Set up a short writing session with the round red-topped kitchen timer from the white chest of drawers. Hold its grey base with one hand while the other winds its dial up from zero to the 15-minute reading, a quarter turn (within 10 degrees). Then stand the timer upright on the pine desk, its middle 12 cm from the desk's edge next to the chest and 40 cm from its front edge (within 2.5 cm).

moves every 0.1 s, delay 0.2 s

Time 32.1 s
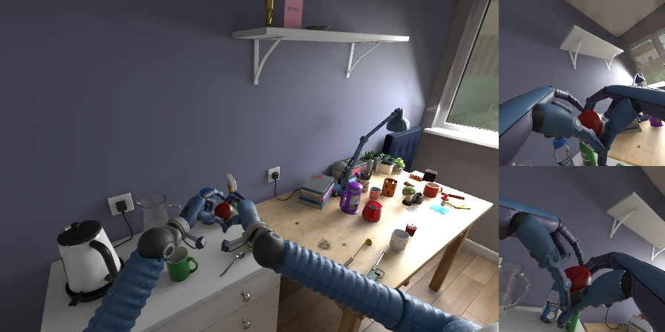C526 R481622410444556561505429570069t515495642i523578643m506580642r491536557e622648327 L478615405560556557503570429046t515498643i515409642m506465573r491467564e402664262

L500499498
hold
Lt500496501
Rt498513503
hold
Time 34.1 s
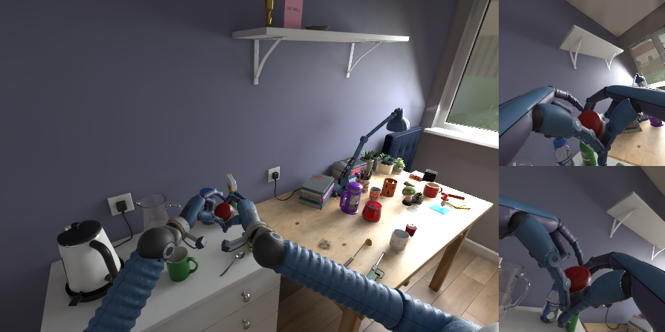C526 R481622410444556561505429570068t514496643i524578643m506580642r491536557e621648327 L478616405560556557503570429046t515498643i514409642m506465573r491467564e402664262

hold
hold
hold
L501499499500501500500
hold
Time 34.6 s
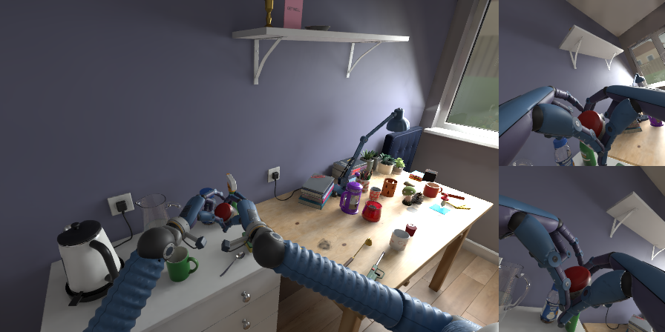C526 R481622410444556561505429570068t514496643i524578643m506580642r491536557e621648327 L478616405560556557503570429046t515498643i514409642m506465573r491467564e402664262

Lt499496501
L501499499500502502500
Rt502512502m499491498 L501499499501505505500
L501499500504509508500t500495501
Ri500491498 L501499500506512511500
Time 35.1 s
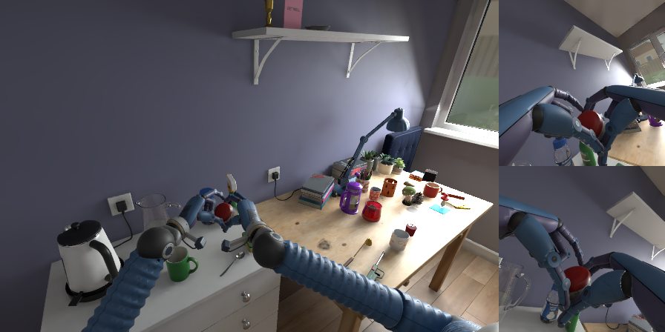C526 R481622410444556561505429570068t514496643i523578643m506579642r491536557e621648327 L478616405560557556499571430046t515498643i513409642m506465573r491467564e398662263

Rt500513503m500493499 L501499500507515512500t500495501
L502499499507516513500
L503499499507516513500
L503500499507516513500e454428524
L502500499507516513500t500495501i505512501e473447521
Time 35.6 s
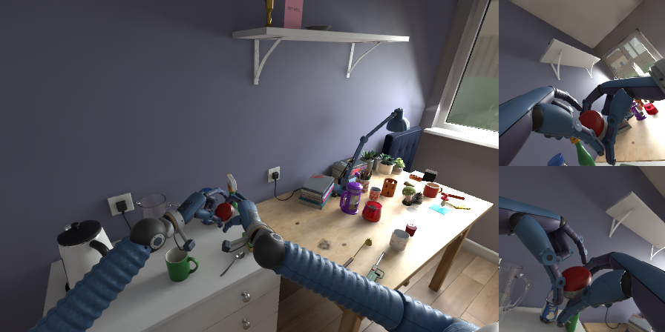C526 R482622410444555562506428570068t515496643i522578643m505579643r491536557e622649326 L478615405560561551473576441047t515497643i511405641m506465573r491467564e376643269

Rt499512502m501492498 L504499498507516514500t500494501i506513501m501500499r500500499
Rt501519503i501490497m501491496 L506499497507517514500t500493501i506515501m501499498
L508499496507518514500t500493501m500499497r500499498
L508501495508518514500m500500496r500499497
L509502494508518515500t499496501m500500496r500499497
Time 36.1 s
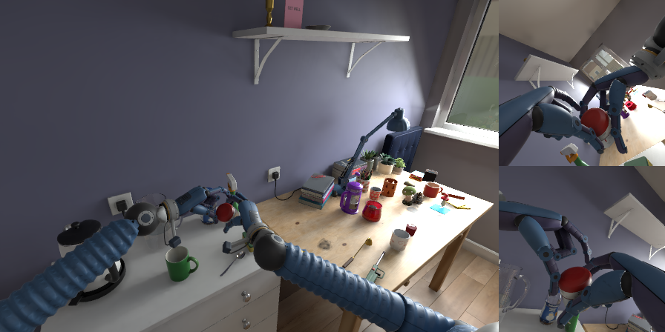C526 R482622409443553563507428569068t514495643i521577643m505578642r491536557e622650325 L476614407558568545444574462044t516493644i509404641m507464572r491467563e365623277

L510502493508519516500t499499500i506512501m500499497r499499497
L511502492508520516500t499502500i506511501
L512504491509520516500t500505499i507508501m500500501r500500501
L512505489509521517500t500502500i506509502m500501503r500501503
L513506489509522518500t500499499i506501501m500502512r501503511e511480521
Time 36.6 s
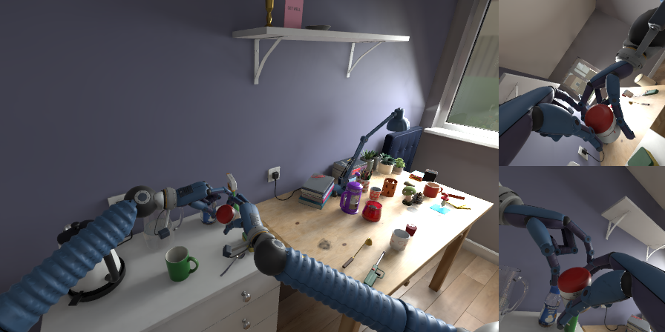C526 R483622408443551565509426566068t514493642i520575643m505577641r491536557e622652321 L475613408554573542424564486043t515493644i509406641m507463568r491465559e370621283

L514506488509522518500m500502511
L513508487509523518500t499497500
L514509486509523519500t499495500
L514509485508523518500t499495500
L514510484507521517500t499495500
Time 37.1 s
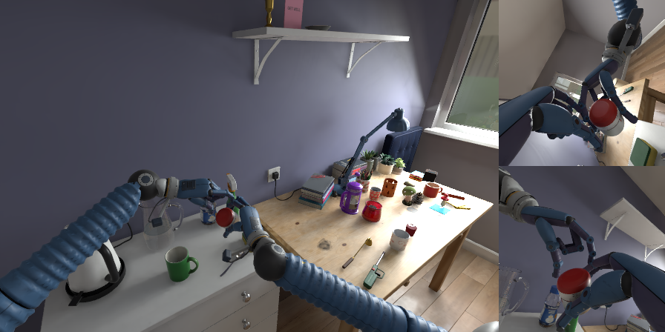C526 R482623406442550565511426566068t514491642i520572644m505575641r491536557e621655319 L475612409547578541413547512037t516491644i509412641m506465578r492468570e373613291

L513512483506518514500t499495500
R500497498500500500500 L499498498500500500500t499506499i505506500
R500496499 L499498498i505505501
Rt501520504i501491497 Li505511501
Li503504501
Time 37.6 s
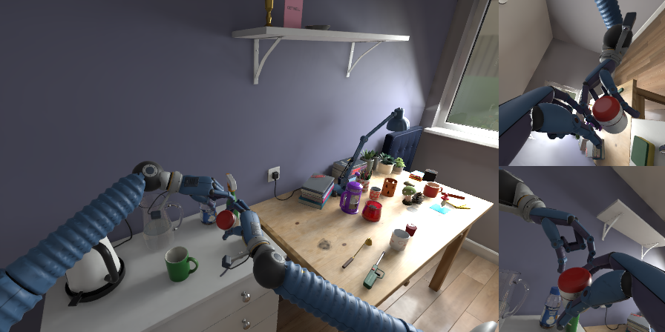C526 R482625405441545567515424563068t514495643i523577643m506578641r491536557e618660313 L475611410546579541411543517034t516492644i513421642m506465579r492468570e374611292

Li504502500
Li504501500
L500497496t499504499i505497500
Rt501518503i499492497m500492498 L498492495t499508499i505491501
L496486492t499511498i506486500
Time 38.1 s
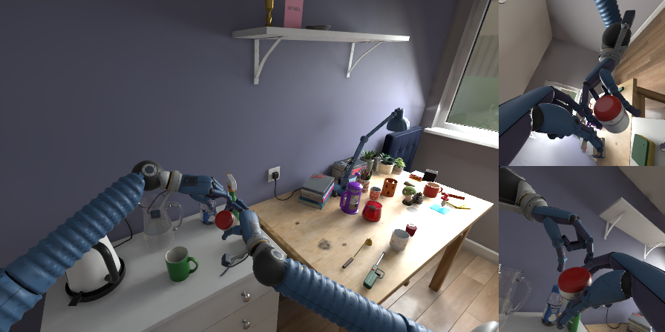C526 R482625405441548565512426566068t514494643i524576643m506577641r491536557e620657316 L475611410545579541411541519033t516494644i513425642m506466579r492468570e374610293

L495484488500502502500t499511498i506483500
R500498500i499489497 L496488482500501505500i504485500e489487498
L498495478499500508500i500492500e485482497
Rt502516504 L499502478498500510500i496502500
L500506480497500511500i496505500
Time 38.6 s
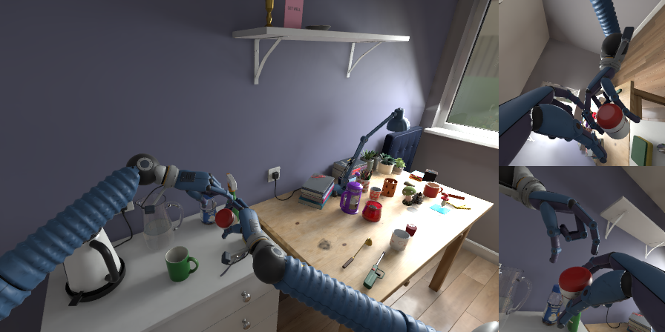C526 R482624405441549564511426567068t514495643i523578642m506578641r491536557e621656317 L473606404540582540409535520056t515507641i519405642m507466580r492468570e369604292

L500507484497500510500
L500505488498500507500i499502500
L500502493499500504500
Rt500514502m500490498
L500498498
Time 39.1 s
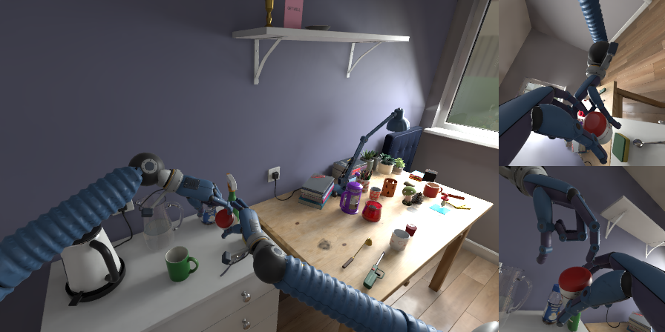C526 R482624405441550564511427567066t516496644i523578642m506578641r491536557e621655318 L473610397528589537404522519054t515507641i515410642m507466580r492468570e365598291

hold
hold
L501501498502499497500
L502504498505497493500
L502507498507496490500
L502508499509496488500
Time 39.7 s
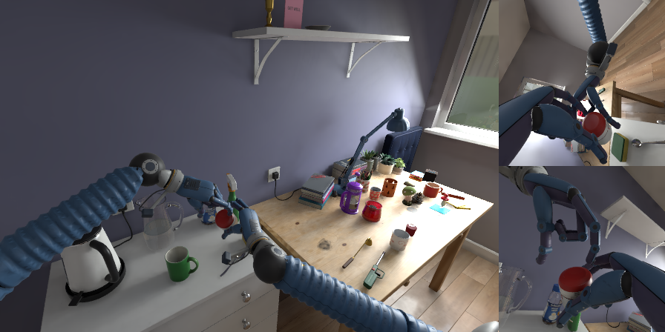C526 R482624405441550564511427567068t515495643i523577642m506577641r491536557e621655318 L473610397529588538404523518054t515507641i515410642m507466580r492468570e365599291

L504510499510496487500
L505511498510496486500e506541480
Rt499515502i499489498 L505511498510496486500e509542480
L504511500509496487500
L506510503508496488500
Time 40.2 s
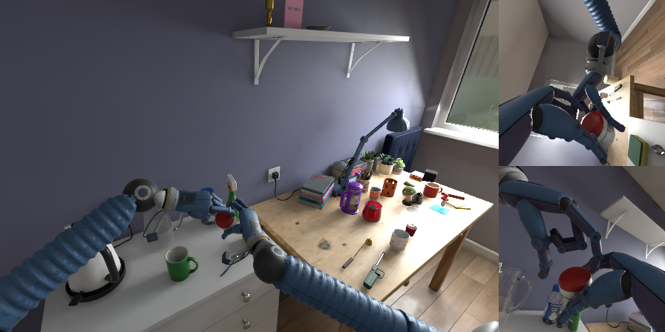C526 R482624405441550564511427567068t515495643i523577642m506577641r491536557e621655318 L476615398543574552410540516054t515507641i515410642m507466580r492468570e365618281

L507507507507496490500
L507505508506497493500
L505503507504498496500
L502500503502499498500
L500499500501500499500
